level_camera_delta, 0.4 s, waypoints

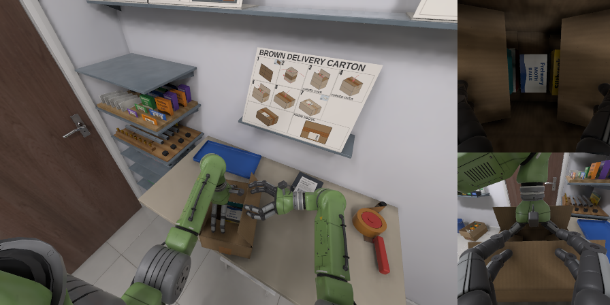R 80 584 381, -92 31 24, 25 0 97, 75, tips 18 -45 147, 18 45 147, -18 45 146, -18 -46 147. L -12 690 405, 17 99 -3, -26 1 -97, 126, tips 19 100 127, 18 -103 128, -18 -102 129, -18 104 127. Base. Camera 786, 0 68 73, 100 0 0

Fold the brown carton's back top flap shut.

R483540534499501500501t500499500i500500500m500501500r500502500 L498507498499499499499t500501499i500501500m500501500r500497502 B500500500
